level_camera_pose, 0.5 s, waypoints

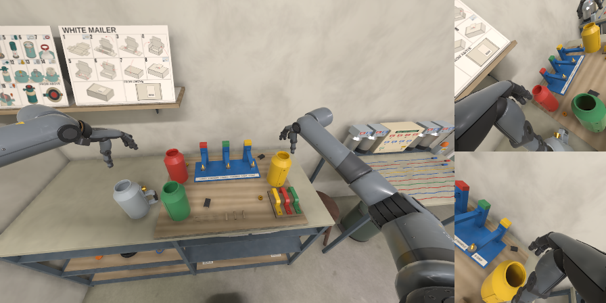R 301 479 604, 0 100 -1, -15 1 99, 92, tips 17 -7 123, 29 101 124, 6 101 125, -17 101 121. L -390 387 425, 0 100 0, -35 1 -94, 87, tips 17 5 124, 28 -99 125, 6 -99 125, -17 -99 121. Base. Head -5 41. Camera 794, 0 66 75, 100 0 0
R575620401500600499485501599092t500500500i500500500m500500500r500500500 L402597356500600500465501406087t500500500i500500500m500500500r500500500 B500500500 E500500

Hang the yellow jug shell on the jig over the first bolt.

R575635405500600500489500599092i501500500 L403597356500600500465500406088i500499499r500499500
